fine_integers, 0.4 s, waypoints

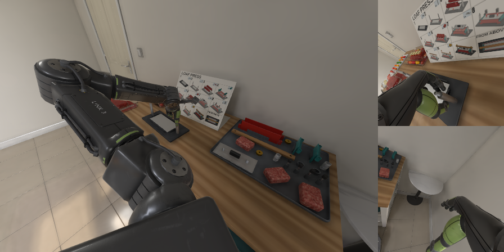R 278 -286 365, 0 0 -100, 100 0 0, 96, tips 15 -12 123, 21 106 124, 4 106 125, -13 107 122, -28 104 102. L 169 642 97, -1 1 -100, -24 -97 -1, 25, tips 15 -27 124, 24 -66 126, 6 -67 125, -10 -40 66, -21 -39 60. Base. Head 71 37. Camera 46 82 500, 26 75 -60, 94 -33 0
27832,-28633,36533,22202,22199,-5,9600,1496,-1204,12306,2111,10565,12424,395,10632,12532,-1254,10668,12163,-2815,10435,10223,16923,64187,9712,-31109,3832,176,2480,1534,-2666,12401,2378,-6633,12559,611,-6659,12483,-967,-3997,6593,-2147,-3896,5955,0,0,0,12369,6495

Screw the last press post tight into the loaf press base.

27919,-28615,36515,22216,22213,-31,9600,1492,-1200,12307,2112,10562,12425,393,10631,12533,-1256,10666,12164,-2816,10434,10224,17097,64219,9691,-29770,-9796,41,2511,1518,-2667,12400,2392,-6701,12479,609,-6665,12480,-971,-3974,6630,-2130,-3889,6004,-11,16,-1,12364,6495
